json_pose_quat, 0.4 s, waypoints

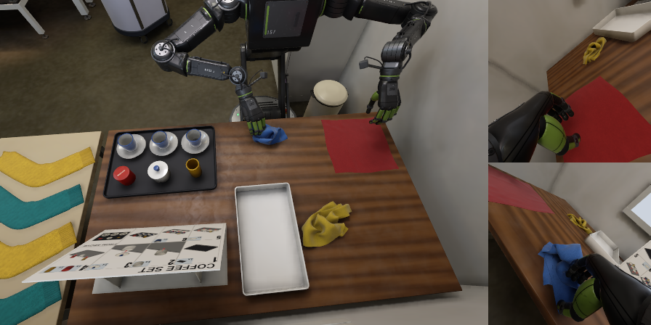R 434 -133 20, 14 7 -99, 91 39 16, 46, tips 15 15 124, 21 76 126, 4 75 126, -12 76 122, -28 78 109. L 494 296 122, 3 -1 -100, -100 -1 -3, 33, tips 15 -22 124, 21 -71 125, 4 -71 125, -13 -72 122, -27 -74 109. Base. Camera 987 -245 802, -44 5 -90, 9 100 1
{"right": {"position": [0.434, -0.133, 0.020], "rotation": [0.042, 0.548, 0.833, 0.067], "gripper": 0.046, "thumb": [0.015, 0.015, 0.124], "index": [0.021, 0.076, 0.126], "middle": [0.004, 0.075, 0.126], "ring": [-0.012, 0.076, 0.122], "little": [-0.028, 0.078, 0.109]}, "left": {"position": [0.494, 0.296, 0.122], "rotation": [0.007, -0.709, 0.705, -0.016], "gripper": 0.033, "thumb": [0.015, -0.022, 0.124], "index": [0.021, -0.071, 0.125], "middle": [0.004, -0.071, 0.125], "ring": [-0.013, -0.072, 0.122], "little": [-0.027, -0.074, 0.109]}, "base": [0.000, 0.000, 0.000]}

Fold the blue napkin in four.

{"right": {"position": [0.437, -0.132, 0.015], "rotation": [0.039, 0.548, 0.833, 0.059], "gripper": 0.067, "thumb": [0.016, -0.001, 0.124], "index": [0.021, 0.083, 0.126], "middle": [0.004, 0.083, 0.126], "ring": [-0.012, 0.083, 0.122], "little": [-0.028, 0.085, 0.109]}, "left": {"gripper": 0.034, "middle": [0.004, -0.072, 0.125]}}
